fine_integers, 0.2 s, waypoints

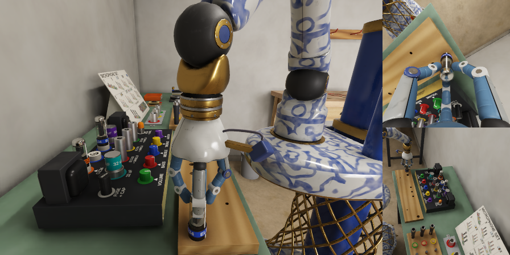R 407 307 97, 0 -1 -100, 91 42 -1, 25, tips 0 -19 147, 18 11 147, -19 11 146. Base. Camera 435 577 318, -5 -95 -32, -100 5 1
40665,30710,9736,16960,26433,-104,2505,0,-1933,14677,1784,1077,14674,-1859,1062,14637,0,0,0

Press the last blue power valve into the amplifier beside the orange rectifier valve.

40672,30727,10508,16959,26433,-103,1046,0,-1487,14505,1323,796,14503,-1408,802,14479,2,-3,-3
